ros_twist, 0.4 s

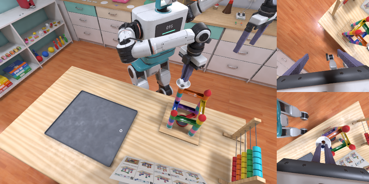R 452 -109 340, -1 0 -100, 100 -3 -1, 14. L 496 246 439, 0 0 -100, 0 -100 0, 128. Base. Camera 796 -585 899, -54 30 -78, 50 87 -2

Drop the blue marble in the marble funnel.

right_twist: {linear: {x: 0.001, y: 0.005, z: -0.002}, angular: {x: -0.02, y: 0.00, z: 0.00}}
right_gripper: {position: 0.000}
left_twist: {linear: {x: 0.000, y: 0.000, z: 0.000}, angular: {x: 0.00, y: 0.00, z: 0.00}}
left_gripper: {position: 0.128}
cmd_vel: {linear: {x: 0.000, y: 0.000}, angular: {z: 0.000}}
